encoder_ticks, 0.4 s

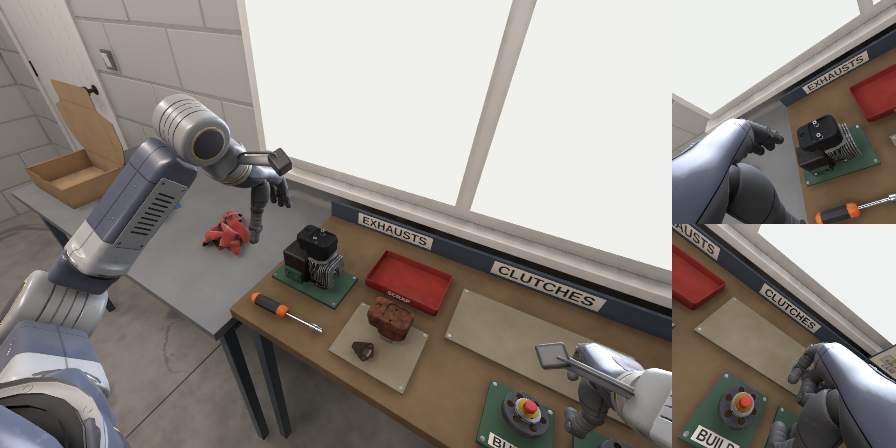R joints 66 89 -91 131 51 -81 82, 415 -211 1010, 3 4 -100, 98 -22 2, 28, tips 16 17 107, 16 77 107, 7 44 73, -10 41 63, -21 39 57. L joints 57 76 -50 99 60 -98 25, 517 304 1126, 0 0 -100, -100 0 0, 96, tips 15 12 123, 21 -106 124, 4 -106 125, -13 -107 122, -28 -104 102. Torso joints 599. Base. Camera 115 30 1474, 75 27 -61, 34 -94 0
2795,3056,1015,3542,2626,1129,2982,28,16,17,107,16,77,107,7,44,73,-10,41,63,-21,39,57,2695,2915,1478,3179,2732,931,2335,96,15,12,123,21,-106,124,4,-106,125,-13,-107,122,-28,-104,102,599,0,0,2048

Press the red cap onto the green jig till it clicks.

2846,3065,1044,3580,2659,1124,2963,28,16,17,107,16,77,107,7,43,74,-10,41,65,-21,39,58,2694,2915,1477,3178,2732,932,2334,96,15,12,123,21,-106,124,4,-106,125,-13,-107,122,-28,-104,102,599,0,0,2048
